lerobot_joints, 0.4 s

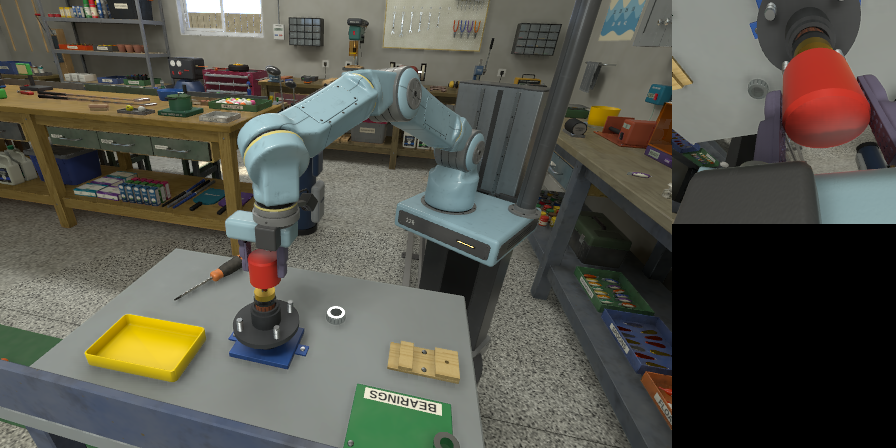R joints -2 60 11 46 -36 89 -47, 750 71 173, 1 1 -100, 52 -86 0, 50. Torso joints 578. Camera 1024 470 505, -63 -63 -46, -72 70 3
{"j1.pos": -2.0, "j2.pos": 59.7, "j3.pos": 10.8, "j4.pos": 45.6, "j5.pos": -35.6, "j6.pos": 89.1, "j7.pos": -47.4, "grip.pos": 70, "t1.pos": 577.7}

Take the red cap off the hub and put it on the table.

{"j1.pos": -3.3, "j2.pos": 47.7, "j3.pos": 9.8, "j4.pos": 69.0, "j5.pos": -29.2, "j6.pos": 75.2, "j7.pos": -22.5, "grip.pos": 57, "t1.pos": 577.5}
